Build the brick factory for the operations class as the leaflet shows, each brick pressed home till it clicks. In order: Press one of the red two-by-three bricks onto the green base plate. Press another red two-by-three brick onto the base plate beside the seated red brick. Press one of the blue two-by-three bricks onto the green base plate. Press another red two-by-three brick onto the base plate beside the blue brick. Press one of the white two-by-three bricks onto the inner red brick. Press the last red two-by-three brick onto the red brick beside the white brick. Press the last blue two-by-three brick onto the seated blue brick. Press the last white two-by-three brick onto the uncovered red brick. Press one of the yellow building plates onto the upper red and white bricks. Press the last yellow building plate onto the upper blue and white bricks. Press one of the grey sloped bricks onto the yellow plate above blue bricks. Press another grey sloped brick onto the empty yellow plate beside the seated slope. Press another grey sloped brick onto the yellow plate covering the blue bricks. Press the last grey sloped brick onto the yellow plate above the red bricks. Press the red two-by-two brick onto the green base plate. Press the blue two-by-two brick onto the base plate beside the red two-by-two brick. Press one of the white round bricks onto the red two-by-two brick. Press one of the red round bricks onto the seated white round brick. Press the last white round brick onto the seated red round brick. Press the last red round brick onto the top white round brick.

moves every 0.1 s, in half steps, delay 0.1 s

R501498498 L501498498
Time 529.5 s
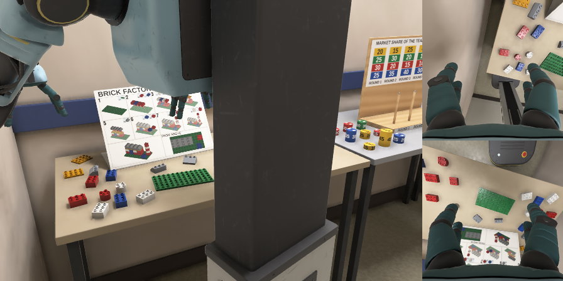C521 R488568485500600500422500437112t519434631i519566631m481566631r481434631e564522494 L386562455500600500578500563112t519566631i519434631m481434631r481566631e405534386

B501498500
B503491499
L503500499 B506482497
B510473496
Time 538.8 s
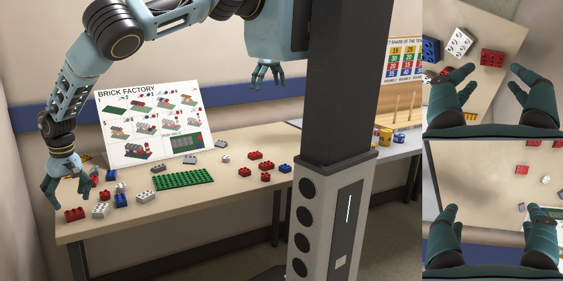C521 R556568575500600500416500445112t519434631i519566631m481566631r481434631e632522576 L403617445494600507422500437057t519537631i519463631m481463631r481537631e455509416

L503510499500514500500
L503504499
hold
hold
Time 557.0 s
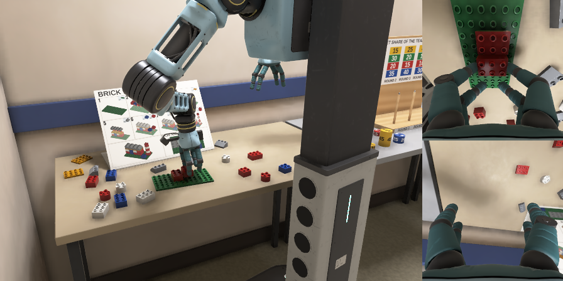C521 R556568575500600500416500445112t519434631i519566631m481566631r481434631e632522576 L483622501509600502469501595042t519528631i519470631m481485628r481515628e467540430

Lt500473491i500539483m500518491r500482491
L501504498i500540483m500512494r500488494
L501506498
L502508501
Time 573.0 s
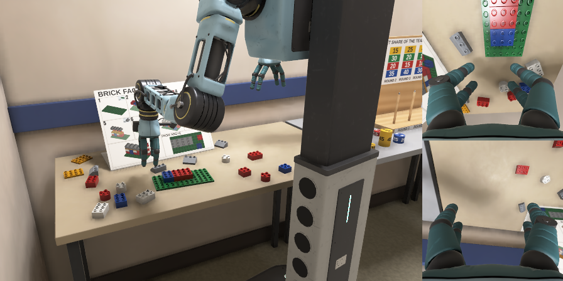C521 R557568575500600500416500445112t519434631i519566631m481566631r481434631e632522576 L446609495492600499528501404059t518537631i519462631m481464631r481536631e494554430

L375484515500514500500
L373492506499516502500
L374496498499514502500
L379504484499514502500
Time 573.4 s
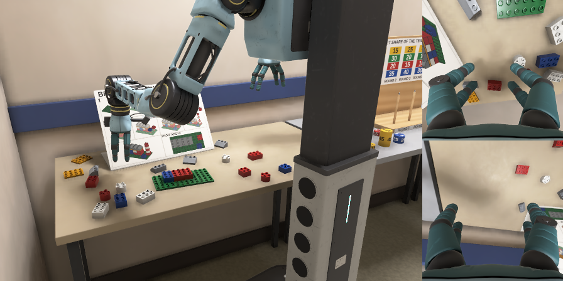C521 R556568575500600500416500445112t519434631i519566631m481566631r481434631e632522576 L424607498492600499519500402059t518537631i519462631m481464631r481537631e479551439

L384512474499512502500
L400522466
L419532466501506504500
L443542470
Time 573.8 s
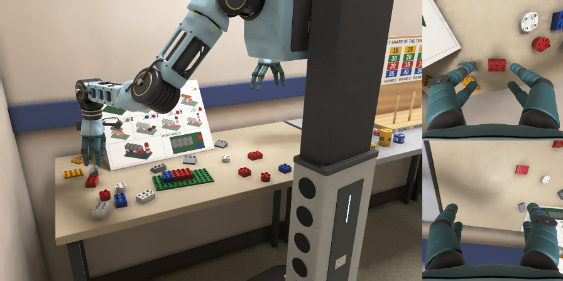C521 R556568575500600500416500445112t519434631i519566631m481566631r481434631e633522576 L404609494493600499513500401059t518537631i519462631m481464631r481537631e468545446

L463548477499504502500
L482544485499502502500
L494538494
hold
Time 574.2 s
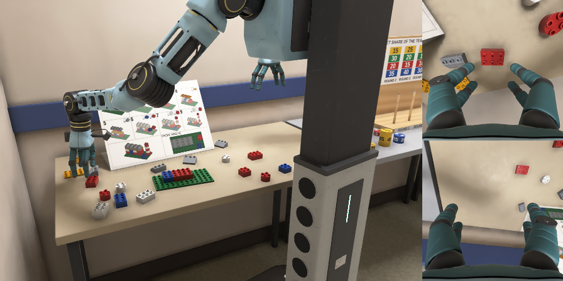C521 R556568575500600500416500445112t519434631i519566631m481566631r481434631e633522576 L397617490492600499511500401059t518537631i519462631m481464631r481537631e464543451

L503510499
hold
hold
hold
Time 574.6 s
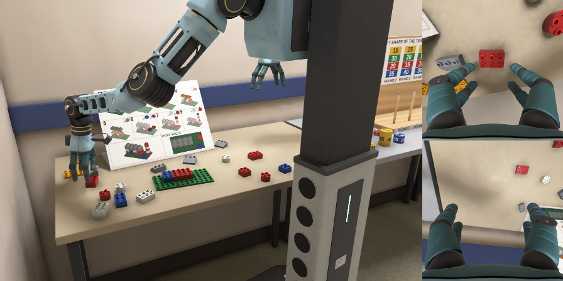C521 R556568575500600500416500445112t519434631i519566631m481566631r481434631e632522576 L397620490491600499511500401059t518537631i519462631m481464631r481537631e464543452

L502508501
L503518503500502500500
L503526503
L504528501
L503522499
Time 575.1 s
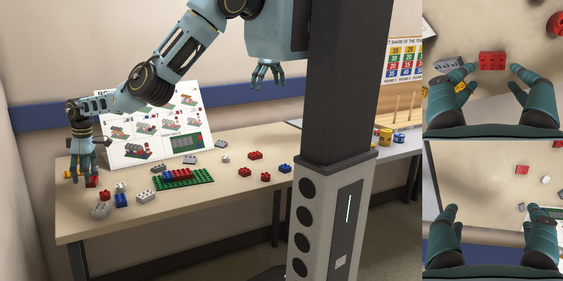C521 R556568575500600500416500445112t519434631i519566631m481566631r481434631e632522576 L397623490491600499510500401059t518537631i519462631m481464631r481537631e464543454

L503516499
L501508498
hold
hold
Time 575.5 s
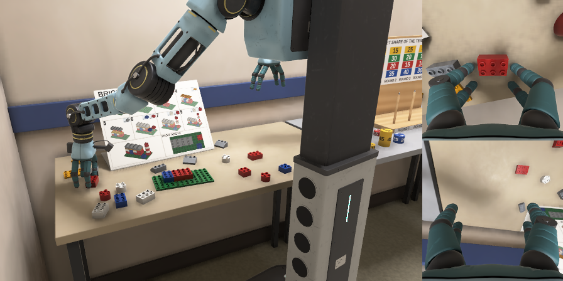C521 R556568575500600500416500445112t519434631i519566631m481566631r481434631e632522576 L397626490491600499510500401059t518537631i519462631m481464631r481537631e463543456

Lt500495500i500505500m500505500r500495500
hold
Lt500495500i500505500m500505500r500495500
Lt500495500i500505500m500505500r500495500
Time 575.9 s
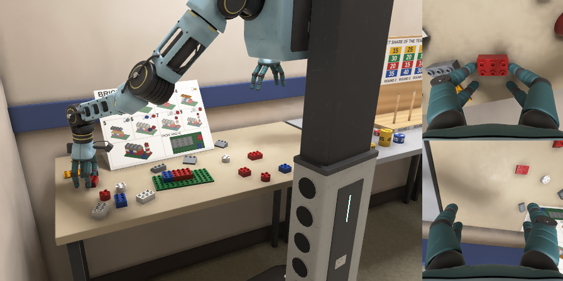C521 R556568575500600500416500445112t519434631i519566631m481566631r481434631e632522576 L397626490491600499510500401051t518533631i519466631m481467631r481533631e463542456

Li500505500
Li500503500m500503500r500496500
Lt500496499i500507499m500506499r500493499
hold
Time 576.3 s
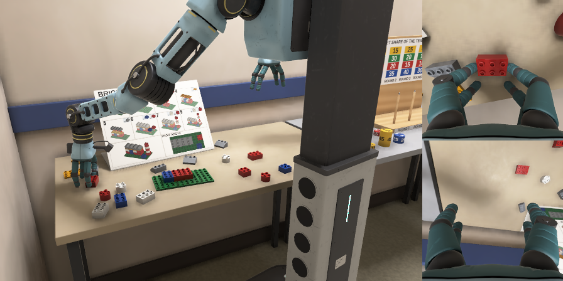C521 R556568575500600500416500445112t519434631i519566631m481566631r481434631e632522576 L397626490491600499510500401045t518530631i519469631m481472631r481527631e463542456

Lt500494499i500508499m500506499r500494499
L503494499r500496499
L503488499i500508499
L503480499
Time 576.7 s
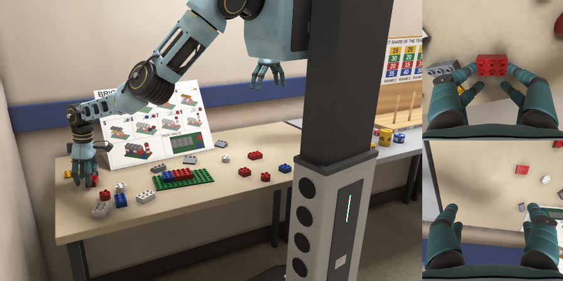C521 R556568575500600500416500445112t519434631i519566631m481566631r481434631e632522576 L397626490491600499510500401044t518529631i519469631m481477630r481522630e463543456

L503472499
L503464499
L503462499
L503472499
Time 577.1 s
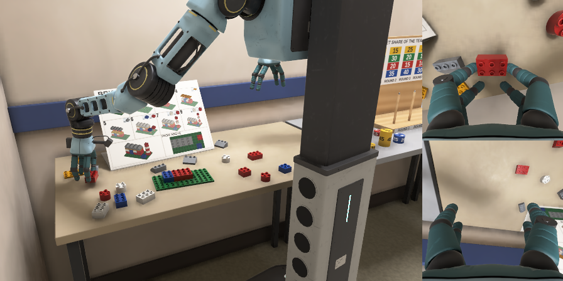C521 R556568575500600500416500445112t519434631i519566631m481566631r481434631e632522576 L397621490491600499510500401044t518529631i519469631m481478630r481521630e464543453

hold
hold
L500498500
hold
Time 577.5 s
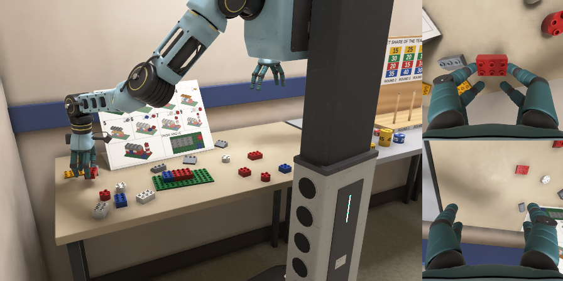C521 R556568575500600500416500445112t519434631i519566631m481566631r481434631e632522576 L397619490491600499510500401044t518529631i519469631m481478630r481521630e464543451

hold
L509492505
L517482512
L533472522500498500500
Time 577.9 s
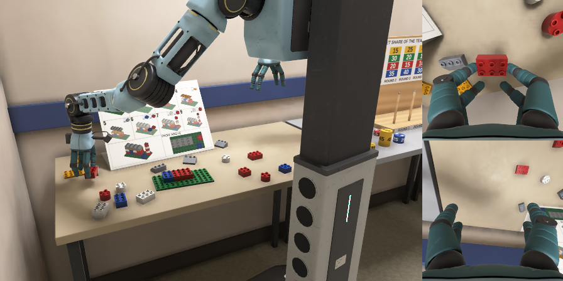C521 R556568575500600500416500445112t519434631i519566631m481566631r481434631e632522576 L397618491491600499510500401044t518529631i519469631m481478630r481521630e464543451

L548466527500496500500
L567464527502494501500
L583464522502492501500
L600470510501488498500
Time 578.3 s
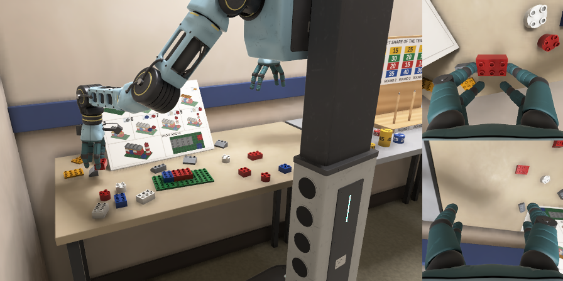C521 R556568575500600500416500445112t519434631i519566631m481566631r481434631e632522576 L406612496491600499513500401044t518529631i519469631m481478630r481521630e468545447

L611476495501486498500
L618486483501484498500
L619496473501482498500e575524445
L614508469501484498500
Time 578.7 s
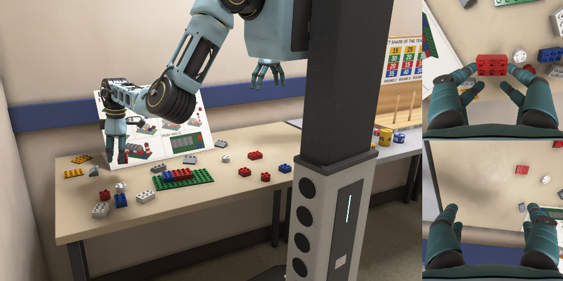C521 R556568575500600500416500445112t519434631i519566631m481566631r481434631e632522576 L425608495490600499521501402044t518529631i519469631m481478630r481521630e477550438

L609520471501486498500
L595530475501490498500
L578540482
L554544489501496498500
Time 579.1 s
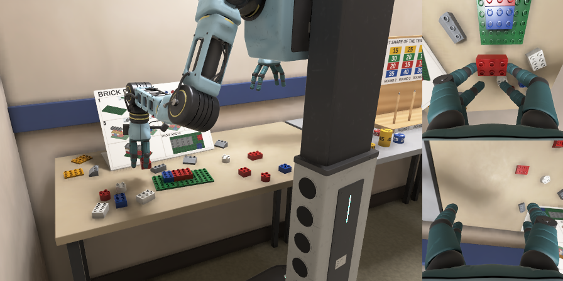C521 R556568575500600500416500445112t519434631i519566631m481566631r481434631e632522576 L444612490491600499529501404043t518529631i519469631m481478630r481521630e491552429

L536546493
L518540496
L509534499
L503520499
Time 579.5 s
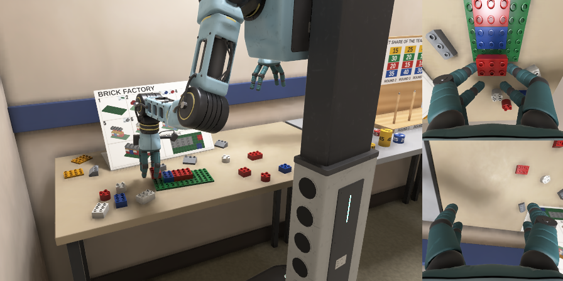C521 R556568575500600500416500445112t519434631i519566631m481566631r481434631e632522576 L450620489492600498530501405043t518529631i519469631m481478630r481521630e496553427

hold
L501500498
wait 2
L506502502t500490498i500517496m500509498r500492498
L509504503t500482494i500529490m500521492r500480492
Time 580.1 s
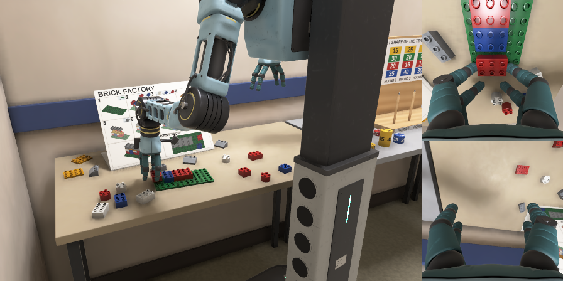C521 R556568575500600500416500445112t519434631i519566631m481566631r481434631e632522576 L450622489492600499530501405043t518529631i519469631m481478630r481521630e497553428

L509506503t500476491i500537485m500527487r500473487
L508506501i500537485m500520490r500480490
Lt501475492i500540484m500513494r500487494
L503504499i500539484
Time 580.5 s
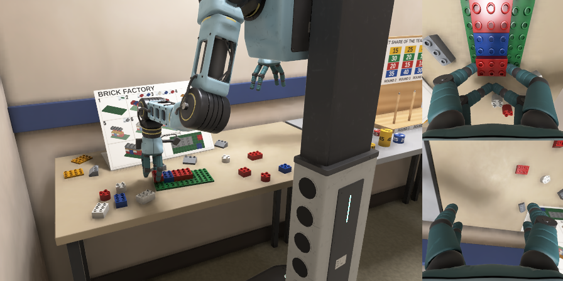C521 R556568575500600500416500445112t519434631i519566631m481566631r481434631e632522576 L451623490492600499530501405041t518527630i519470631m481494624r481505624e497554428

L501506498
L501508498
L503508499
L503510499
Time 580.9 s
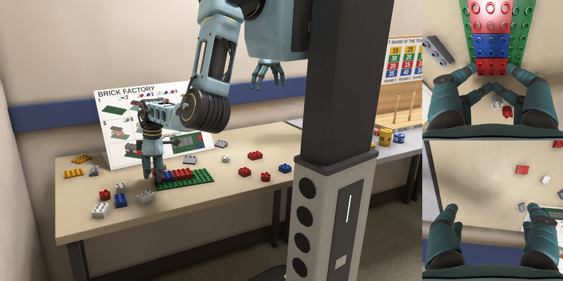C521 R556568575500600500416500445112t519434631i519566631m481566631r481434631e632522576 L451624490492600499530501405041t519527630i519470631m481494625r481505625e497554428

L503514499
L503518499
L503524499
L503528499t500474491
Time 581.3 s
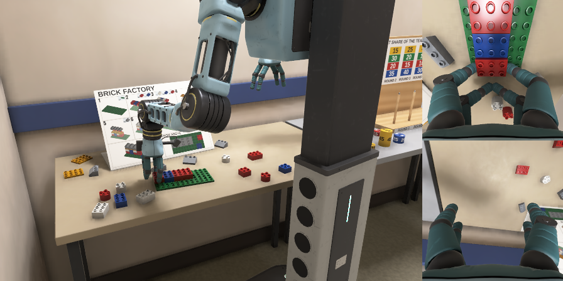C521 R557568575500600500416500445112t519434631i519566631m481566631r481434631e632522576 L451624490492600499530501405041t519527630i519470631m481494625r481505625e497554429

L503528499
L501522496497500501500
hold
hold
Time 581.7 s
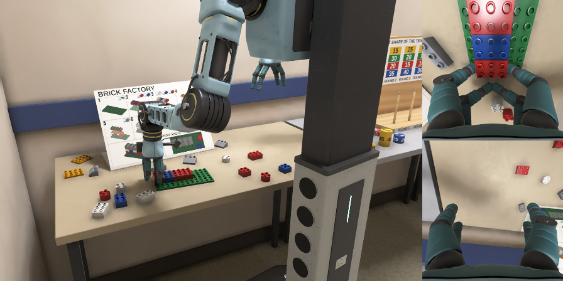C521 R557568575499600500416500445112t519434631i519566631m481566631r481434631e632522576 L451625490492600498530501405041t519527630i519470631m481494625r481505625e497554429

L501510496t500481494i500531490m500510495r500490495
L501500496t500493498i500511498m500503498r500497498
L501498498t500501500i500499500m500499500r500501500
L501496498t500503500i500497500m500497500r500503500
L501494498t500505500i500495500m500495500r500505500
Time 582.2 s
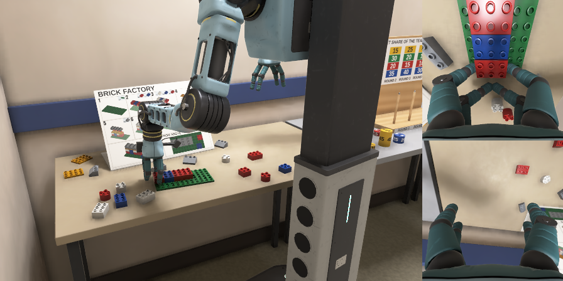C521 R556568575500600500416500445112t519434631i519566631m481566631r481434631e632522576 L451625490492600498530501405043t519528630i519468631m481493625r481506625e497554429

L501490498t500512500i500489500m500478504r500522504
L501480498t500509501i500491500m500476505r500524505
L503470499t500496501i500505501m500496505r500504505
L506464496t500495500i500505500m500501502r500499502
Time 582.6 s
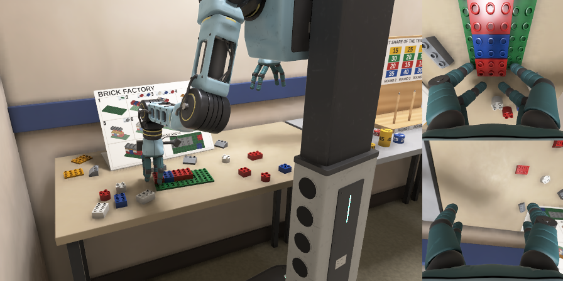C521 R557568575500600500416500445112t519434631i519566631m481566631r481434631e632522576 L451624490492600498530501405062t519538630i519460631m481477629r481523629e497554428

L510458491t500495500i500505500m500503501r500497501
L518450483t500495500i500505500m500505500r500495500
L524442479i500505500
L528440480499500502500t500495500i500505500m500505500r500495500
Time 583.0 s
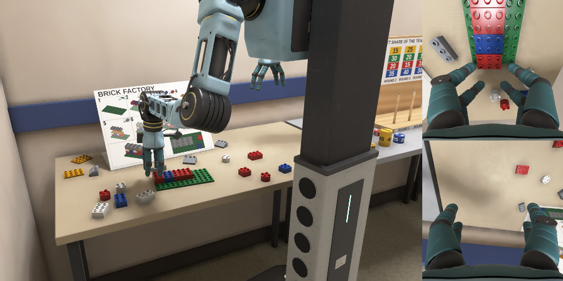C521 R556568575500600500416500445112t519434631i519566631m481566631r481434631e632522576 L453616489491600498530501405050t519531631i519465631m481478631r481521631e498552425

L524442485t500495500i500505500m500505500r500495500
L512450496497498501500t500495500i500505500m500505500r500495500
L498462506497498501500t500495500i500505500m500505500r500495500
L483482518t500495500i500505500m500505500r500495500
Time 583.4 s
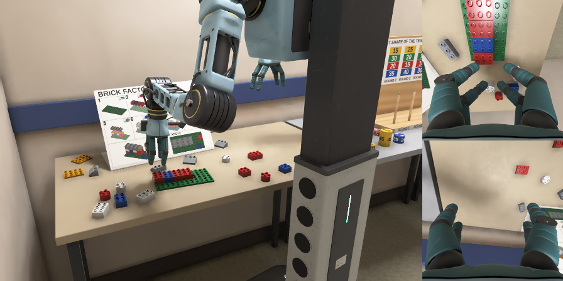C521 R557568575500600500416500445112t519434631i519566631m481566631r481434631e632522576 L457606486490600498530501405038t519525631i519471631m481485631r481515631e500550421

L475502525499500502500t500495500i500505500m500505500r500495500
L476528521t500495500i500505500m500505500r500495500
L478546514499500502500t500495500i500505500m500505500r500495500
L489556502499500502500t500495500i500505500m500505500r500495500
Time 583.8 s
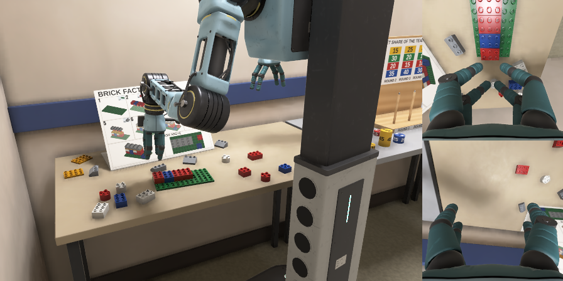C521 R556568575500600500416500445112t519434631i519566631m481566631r481434631e632522576 L453605490490599497531500405026t519519631i519477631m481490631r481510631e496552425

L495558496t500495500i500505500m500504500r500496500
L500550494t500495500i500505500
L501538496t500495500i500505500
L503520499t500495500i500505500
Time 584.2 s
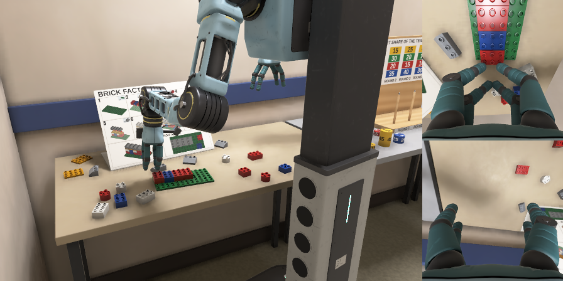C521 R556568575500600500416500445112t519434631i519566631m481566631r481434631e632522576 L451615490489599496531500405014t519512631i519483631m481493632r481507632e496553427

L503508499t500495500i500505500m500503499
Lt500495500i500505500
L501500498i500505500
Li500505500
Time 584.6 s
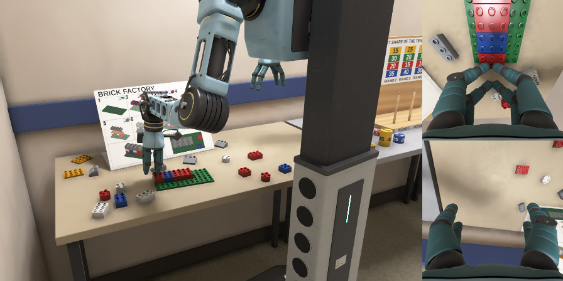C521 R556568575500600500416500445112t519434631i519566631m481566631r481434631e632522576 L452618490489599496531500405002t519506631i519488631m481493632r481507632e496553427

L501500498i500505500
L500506500i500502499m500504498r500496498
L502514501499500502500t500495498i500507497m500509496r500491496
L502516501t500496498i500505497m500508497r500492497
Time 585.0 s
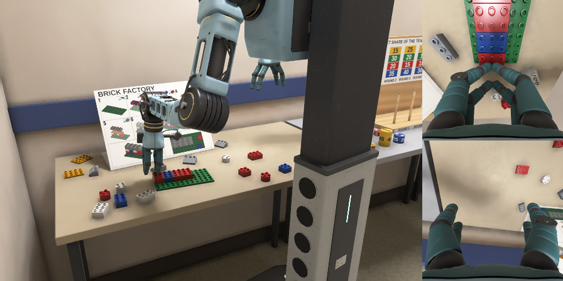C521 R556568575500600500416500445112t519434631i519566631m481566631r481434631e632522576 L451618490489599496531500405000t519505631i519491632m481493632r481507632e496553427

L503516499m500507497r500493497
L501514498
L501518498t500493497i500510495m500512494r500488494
L501524498t500490496i500516493m500518491r500482491
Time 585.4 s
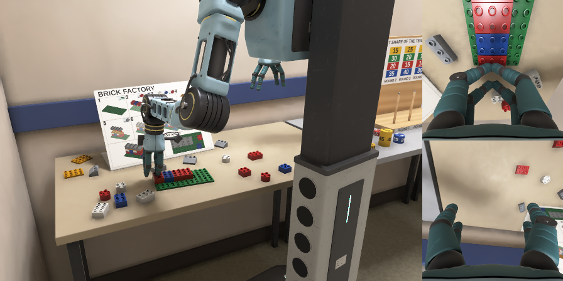C521 R557568575500600500416500445112t519434631i519566631m481566631r481434631e632522576 L452620490488599496531500405000t519504630i519492630m481494632r481506632e497553428

L501526498t500490496
L501524498t500491496i500514494m500516492r500484492
L501522498i500515493m500518491r500483491
L501512498
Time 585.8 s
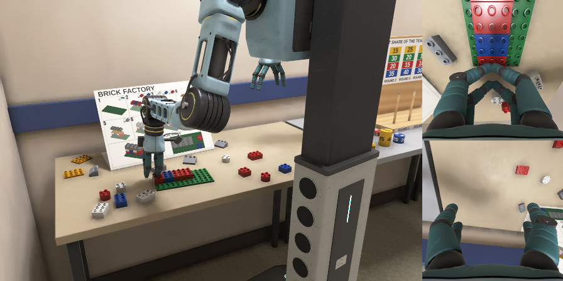C521 R557568575500600500416500445112t519434631i519566631m481566631r481434631e632522576 L452621490489599497531500405000t518503630i519493630m481495631r481505631e496553428

L500500500
L500486500
L500474500e505500497
L501474498t500490496e504498499
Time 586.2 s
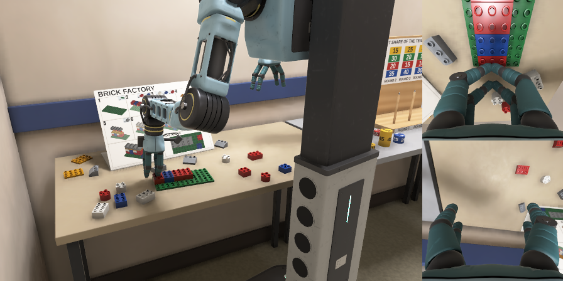C521 R556568575500600500416500445112t519434631i519566631m481566631r481434631e632522576 L452621491489599496531500405000t518504630i519493630m481495631r481505631e496553428

hold
hold
Lt500491495
hold
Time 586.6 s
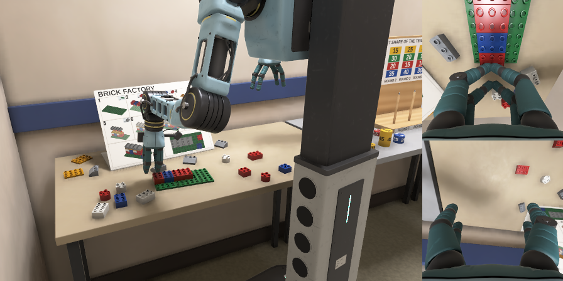C521 R557567575500600500416500445112t519434631i519566631m481566631r481434631e632522576 L452618490488599496531500405000t518503630i519492630m481495631r481505631e497553428

L501498496m500517491
L500490487500494500500t500502499i500505497m500505496r500494496
L498482476500484500500t500520502i500485501m500484500r500516500
L497474465501466498500t500531501i500471501m500472500r500528500
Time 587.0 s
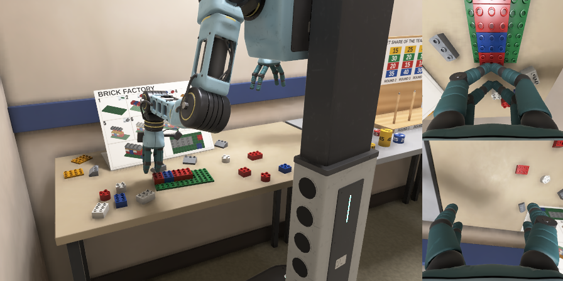C521 R556568575500600500416500445112t519434631i519566631m481566631r481434631e632522576 L451617490488599496531500405000t518504630i519492630m481494631r481506631e497553427

L495472458501450498500t500526501i500471501m500470500r500531500
L496474456501430498500t500517500r500521500
L498476457500418500500t500508499
L500480458500408500500i500497500
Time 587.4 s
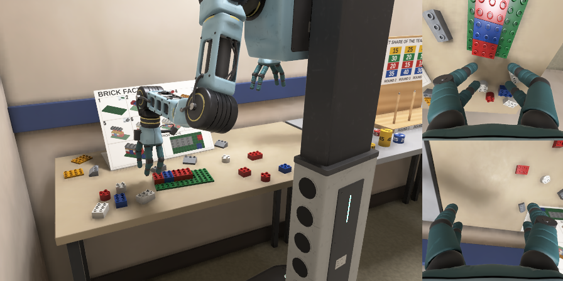C521 R556568575500600500416500445112t519434631i519566631m481566631r481434631e632522576 L451613483491599494556500417052t519534632i519465631m481466631r481534631e502553426

L501484460500402500500t500501500m500499500r500501500
L502490463500400500500
L504492463500400500500t500499500
L504498463500400500500i500501500
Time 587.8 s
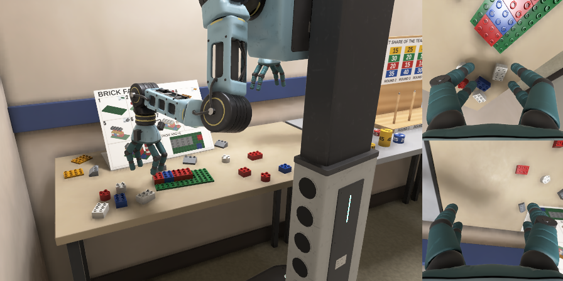C521 R556568575500600500416500445112t519434631i519566631m481566631r481434631e632522576 L451609475497599490595500470059t519538631i519462631m481463631r481537631e512556433

L505500461500400500500
L506506462500402500500
L509510461500408500500
L511516461500416500500
